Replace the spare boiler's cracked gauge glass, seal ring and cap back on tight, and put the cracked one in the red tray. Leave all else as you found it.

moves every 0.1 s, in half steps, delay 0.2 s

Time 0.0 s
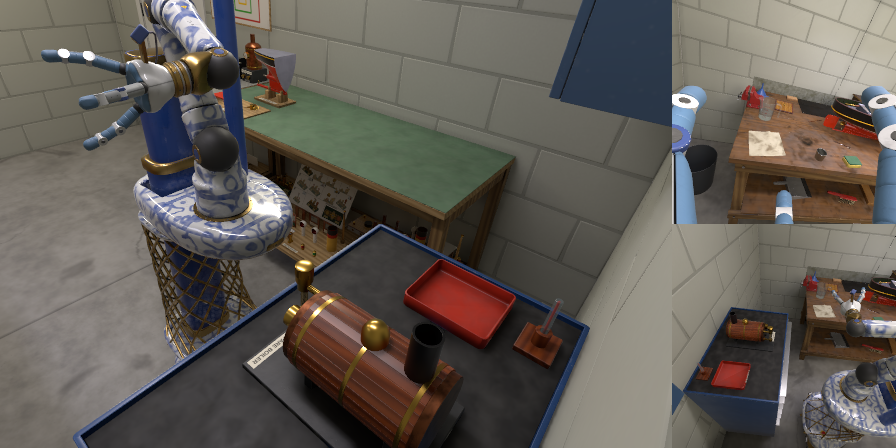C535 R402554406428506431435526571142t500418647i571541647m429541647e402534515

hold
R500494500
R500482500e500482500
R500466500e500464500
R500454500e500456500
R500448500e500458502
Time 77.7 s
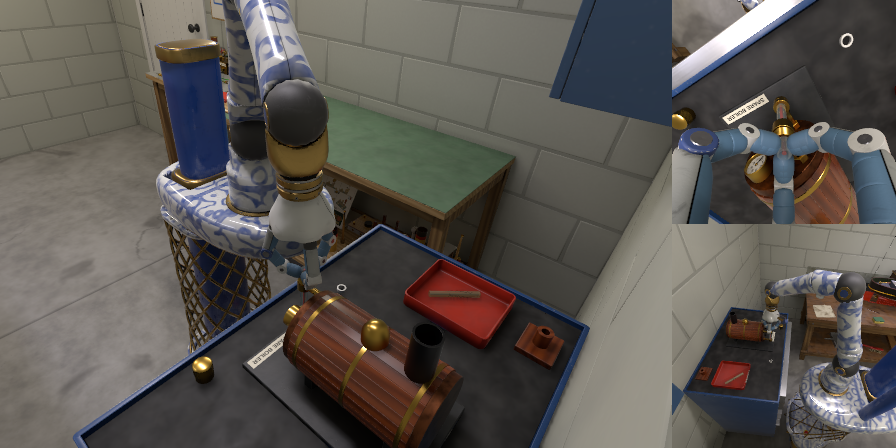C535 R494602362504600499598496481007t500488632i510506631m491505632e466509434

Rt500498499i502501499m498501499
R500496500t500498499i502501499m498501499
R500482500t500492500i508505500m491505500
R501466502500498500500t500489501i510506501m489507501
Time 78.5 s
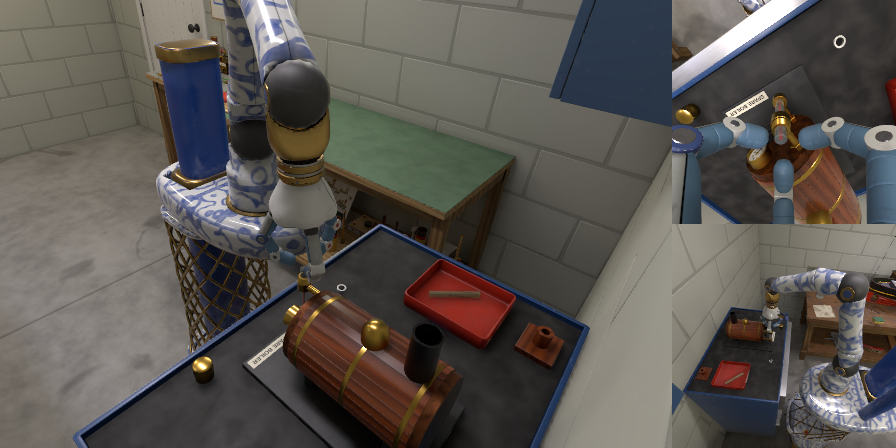C535 R495596364504600499598496482033t500475633i521512632m479512632e465508438

R543558570499484502500
R539568567501482504500
R537576562501480504500
R531580552501480502500
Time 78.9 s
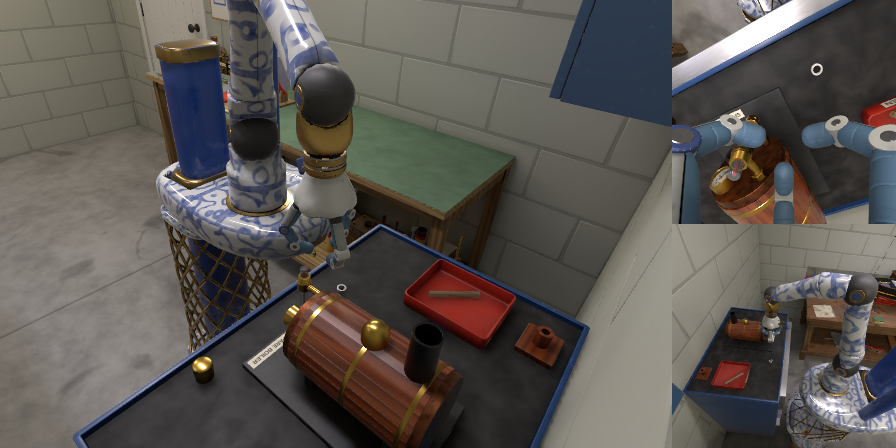C535 R502602376503600499600497491035t500474633i522513632m478513633e466507443

R522574539502484501500
R513564527500490500500
R508548515500494500500
R505532505
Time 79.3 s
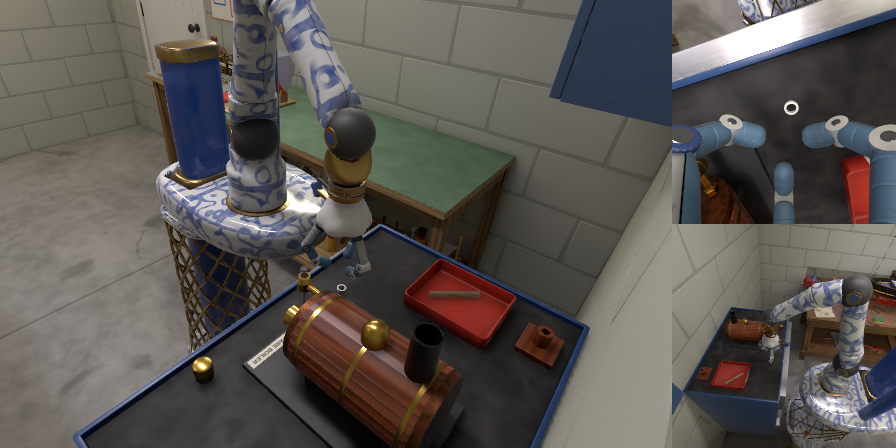C535 R509621388500600500600500506035t500474633i522513632m478513633e471508439

R500516500500498500500
hold
hold
hold
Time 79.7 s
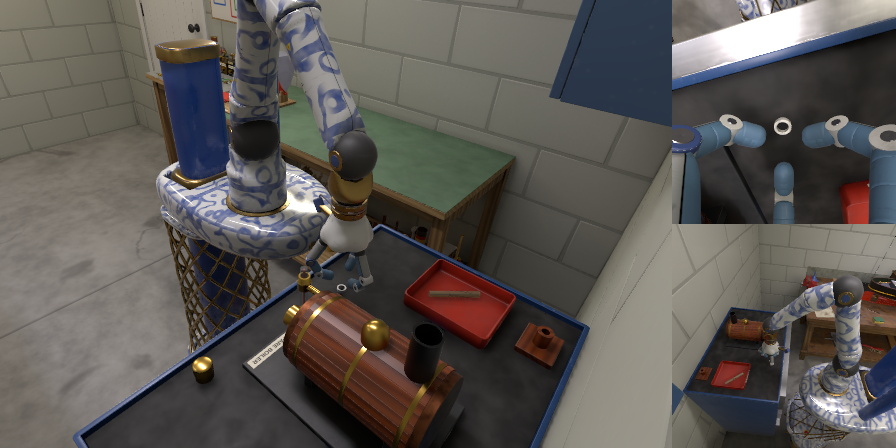C535 R510627389500600500600500509035t500474633i522513632m478513633e472509436

R500518500t500504500i498499500m502499500
R498534501t500506500i496498500m504498500
R500534500
R500526500t500504500i496498500m504498500
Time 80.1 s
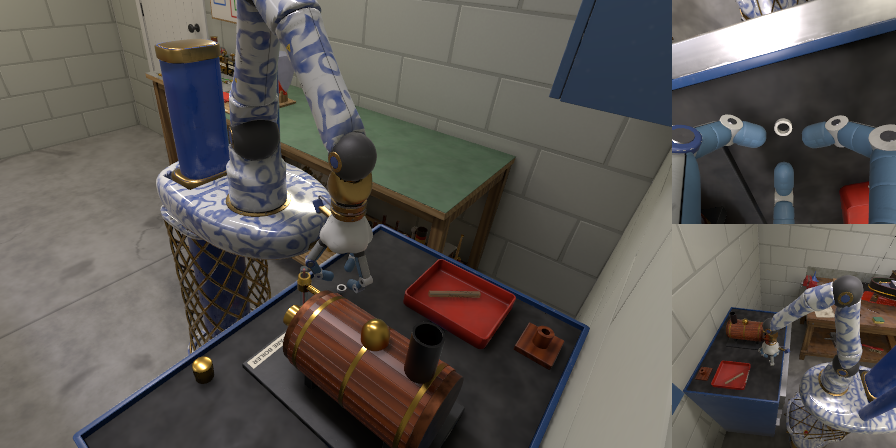C535 R510630390500600500600500509033t500476633i521512632m478512633e473510434

R499514502t500503500i496498500m504497500
R500504500t500503500i496498500m504497500
Rt500503500i496498500m504497500
Rt500504500i496497500m505498500
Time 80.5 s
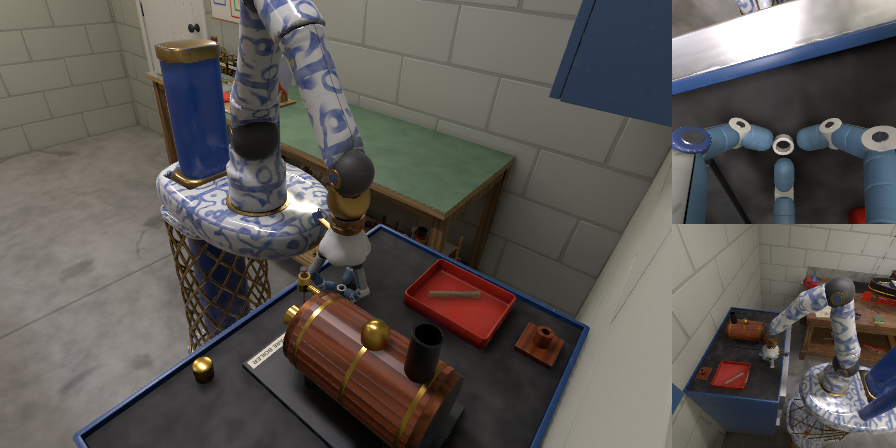C535 R510635390500600500600500509023t500481633i517510632m483510633e475512431

Rt500504500i496497500m505498500
Rt500504500i496497500m505498500
Rt500500499i498499499m502499498
Rt500502497i496498496m504497496
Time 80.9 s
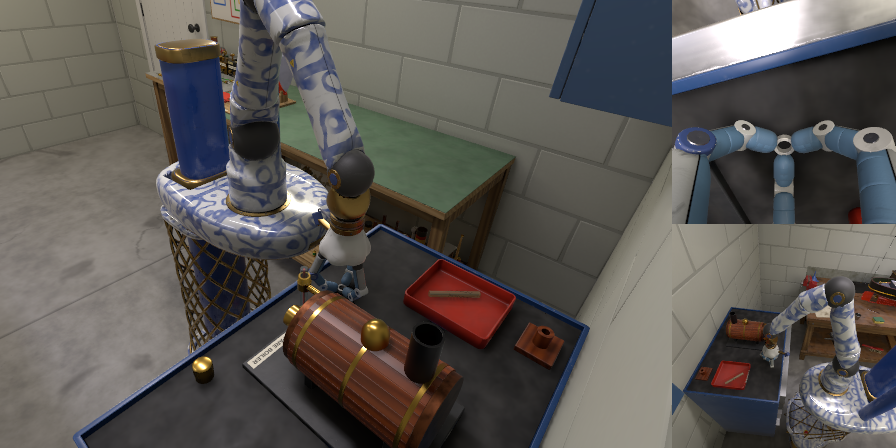C535 R510634390500600500600500509014t500485633i513508633m487507633e475512431

R500500500
R500490500i496498497
R500482500
R498472499500502500500t500503498m504498497
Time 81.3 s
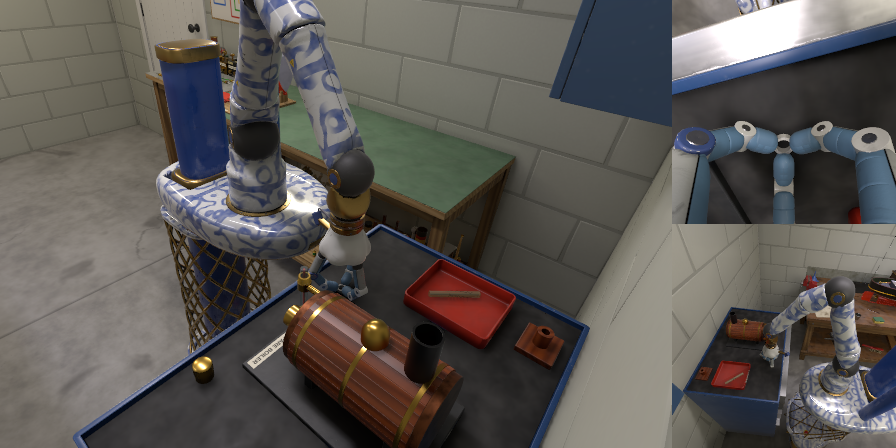C535 R510634390500600500600500509012t500485632i512507632m488507632e474511432

R499460498500504500500t500504498i495497497m505497497
R495442488500506500500
R489424480500510500500t500505497i494496496m506496496
R479412465500516500500i493495495m507496495
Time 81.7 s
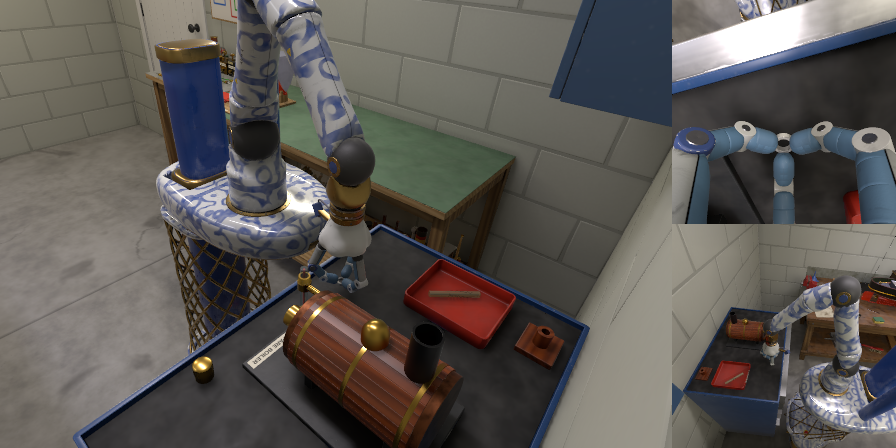C535 R510626389500600500600500507012t500485632i512507632m488507632e471509437

R470406450500520500500
R464412436500520500500
R458422428502520501500
R456440427502518501500
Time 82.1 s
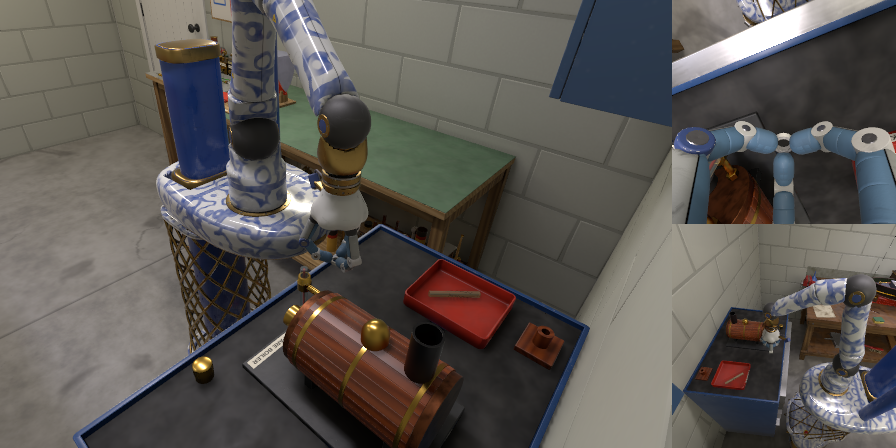C535 R505609382500600500600500496012t500485632i512507632m488507632e468507443

R461460433499514502500
R471482448499508502500
R481500466500504500500
R490506483
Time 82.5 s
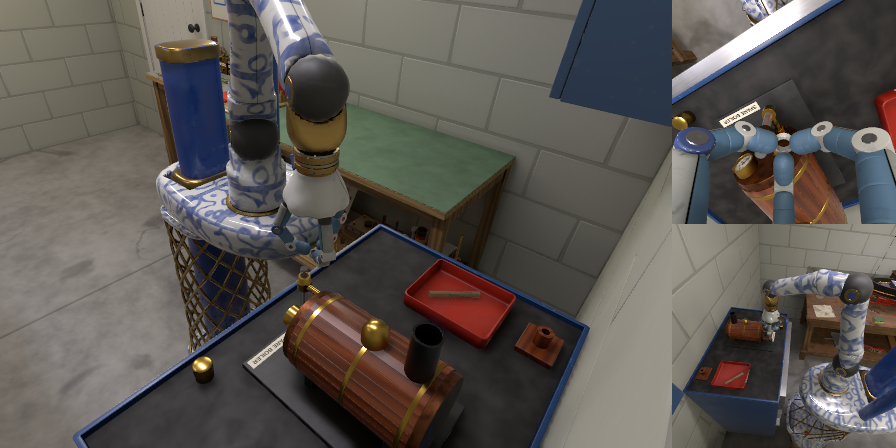C535 R496596367500600500599500483012t500485632i512507632m488507632e467508438

hold
R500500500498500501500
hold
hold
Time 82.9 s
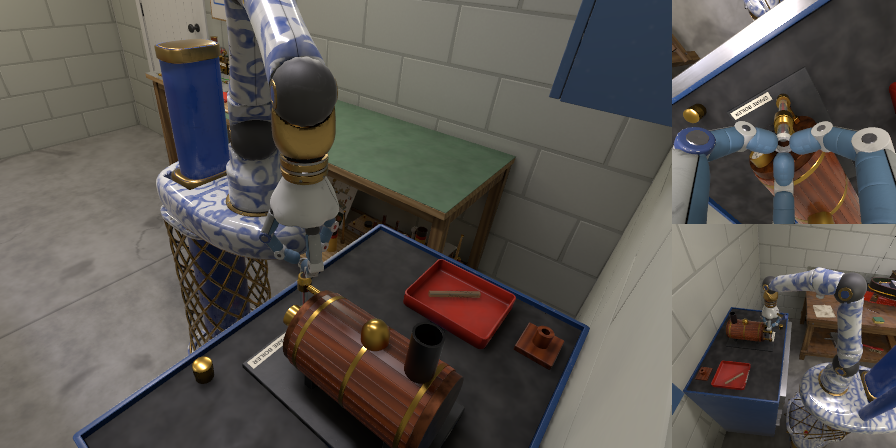C535 R494596362500600501598500481012t500485632i512507632m488507632e467509435

R499500502
R499504502
R499506502
R500506500
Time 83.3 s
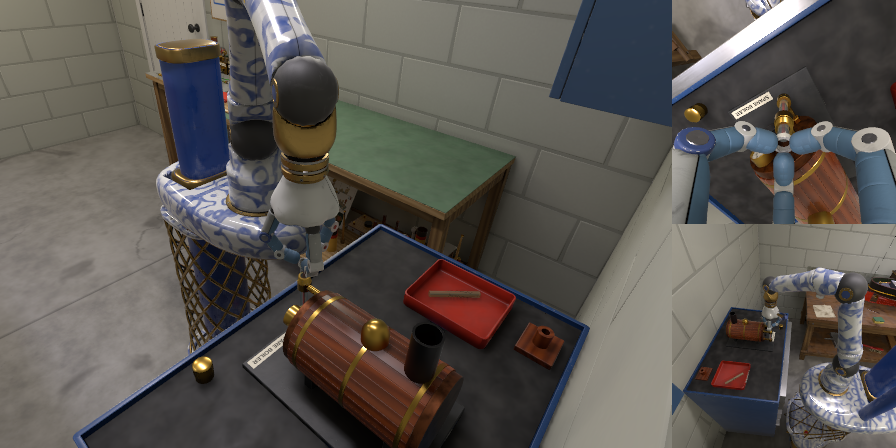C535 R493596363500600500598500481012t500485632i512507632m488507632e467509435

R500506500
R500504500
R501502498m507495495
R501502498
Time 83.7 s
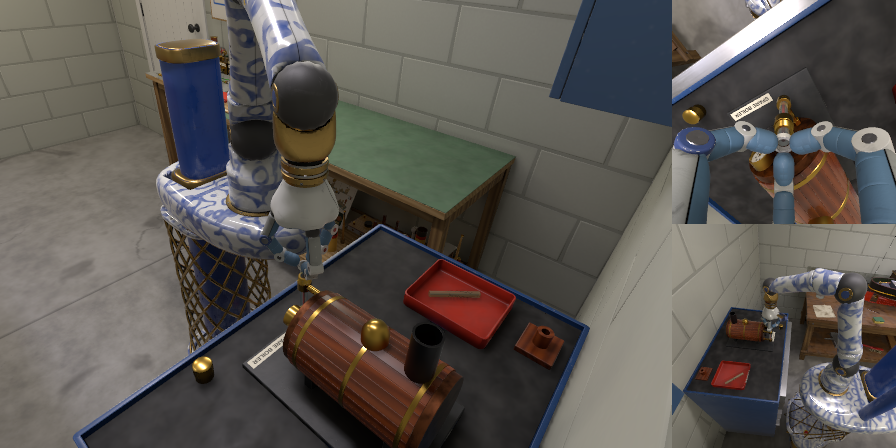C535 R493597363500600500598500481012t500485632i512507632m488507632e467509435

R501504498
R500504500
R499504502
R499506502
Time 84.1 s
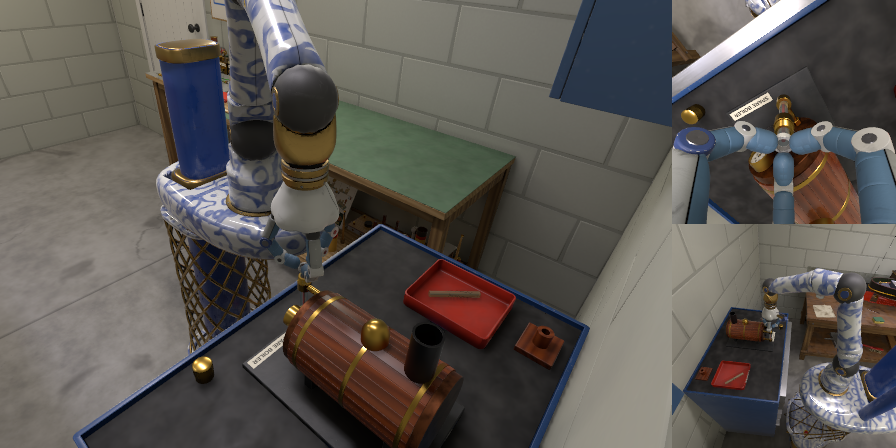C535 R494598362500600500598500481012t500485632i512507632m488506632e467509435

R500506500
R501508498
R500508500
R500508500
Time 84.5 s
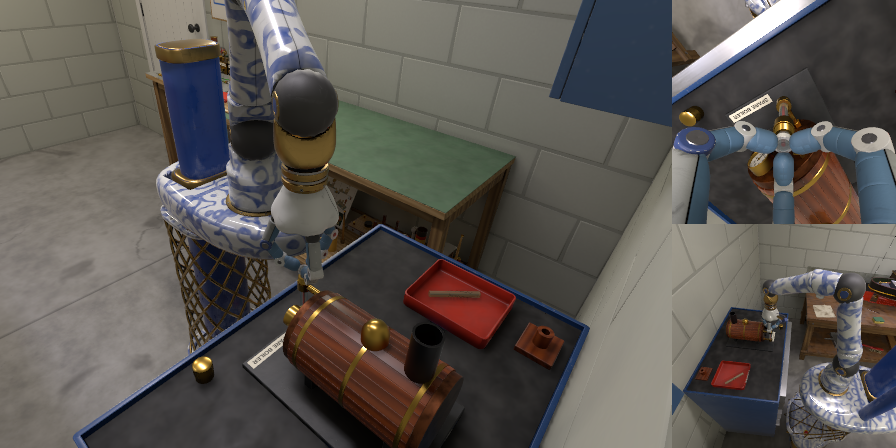C535 R494600362500600500598500481012t500485632i512507632m488506632e467509434

R500506500
R500504500
hold
hold
